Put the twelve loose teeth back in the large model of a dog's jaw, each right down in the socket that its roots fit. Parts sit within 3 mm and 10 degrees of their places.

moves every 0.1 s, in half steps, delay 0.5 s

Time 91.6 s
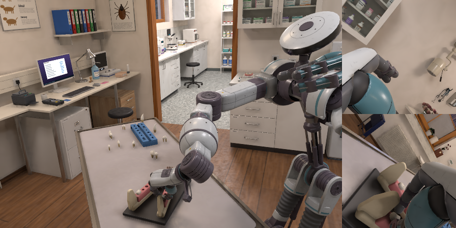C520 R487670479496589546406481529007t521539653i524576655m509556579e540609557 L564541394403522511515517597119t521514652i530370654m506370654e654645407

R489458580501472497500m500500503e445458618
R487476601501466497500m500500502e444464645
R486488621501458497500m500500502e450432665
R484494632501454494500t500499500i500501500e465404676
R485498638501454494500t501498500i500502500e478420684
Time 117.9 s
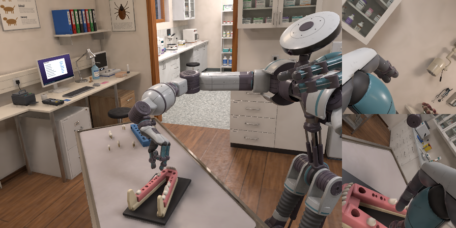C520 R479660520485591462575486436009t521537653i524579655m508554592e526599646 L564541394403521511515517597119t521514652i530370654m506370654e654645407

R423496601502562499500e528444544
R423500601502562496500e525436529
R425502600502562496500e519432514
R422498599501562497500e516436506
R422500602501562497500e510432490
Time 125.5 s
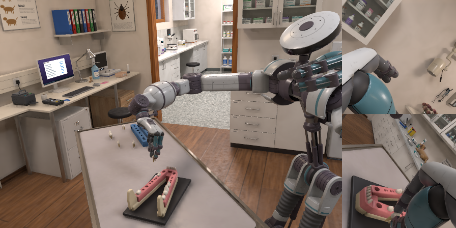C520 R481658534496594467570479432000t522545653i525571655m509556578e528607655 L564541394403522511515517597119t521514652i530370654m506370654e654645407

R515518483501488497500
R505510494
R502504499500498500500
hold
hold
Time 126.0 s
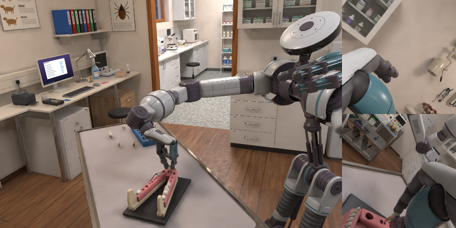C520 R494661518510594468589476461000t522545653i525571655m509556578e524610635 L564541394403522511515517597119t521514652i530370654m506370654e654645407

R500502500499498503500
R500506500499496503500
R500508500499496503500
R502510499499496503500
R502510499
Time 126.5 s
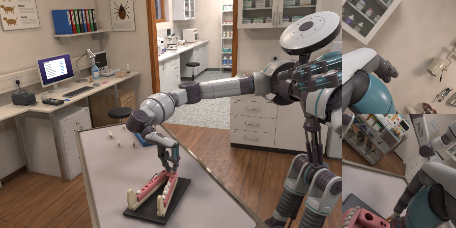C520 R496663516512594468590476464000t522545653i525571655m509556578e524612631 L564541394403522511515517597119t521514652i530370654m506370654e654645407

R500512500
R500514500
R500516500
R499516498
R500516500e499500498
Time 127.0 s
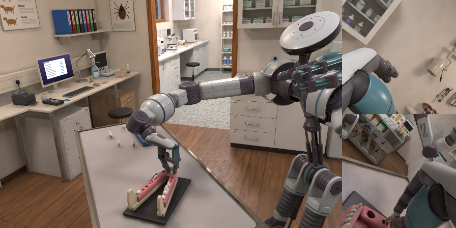C520 R496665516511594468592478467000t522545653i525571655m509556578e524613630 L564541394403522511515517597119t521514652i530370654m506370654e654645407

R500512500
R500506500
R500504500
hold
hold
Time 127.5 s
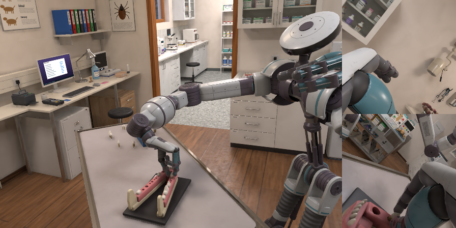C520 R496669516511594468592478467000t522545653i525571655m509556578e524615630 L564541394403522511515517597119t521514652i530370654m506370654e654645407

R500502500504500499500t502506498i501493497
R499500498506500498500t501502499i500497499
R499498498506498498500t500499500i500501500
hold
R500498500502500499500t500499500i500501500
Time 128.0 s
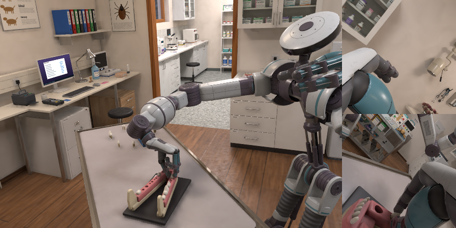C520 R496670516511594468592478467000t522545653i525571655m509556578e524614630 L564541394403522511515517597119t521514652i530370654m506370654e654645407

R500500500t500499500i500501500
Rt501497500i500503500
Rt500495500i499505500m500499504
R500498500m500498509
R496490505500502500500m500498509
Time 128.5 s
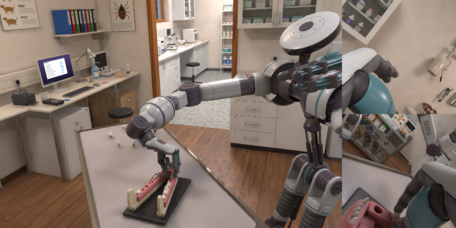C520 R496670516512595472592478467001t522543653i525573655m509556578e524614628 L564541394403522511515517597119t521514652i530370654m506370654e654645407

R493480512498506501500i499501500m500498506
R485474527497512502500m500499504
R474474544497520502500m500500503e506486562
R460484566497530502500m500500503e512488584
R450494583495538503500m500501502e519494603
